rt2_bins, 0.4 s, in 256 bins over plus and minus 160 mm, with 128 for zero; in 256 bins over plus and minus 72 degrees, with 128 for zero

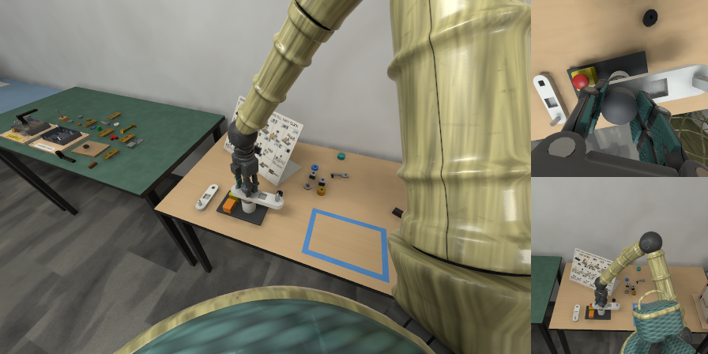R 627 -94 148, 1 1 -100, -92 -40 -2, 43. Base. Head -16 45. Camera 128 -22 697, 68 -19 -71, -27 -96 0

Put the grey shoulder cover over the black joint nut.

0 127 128 125 128 128 128 179 128 128 128 128 128
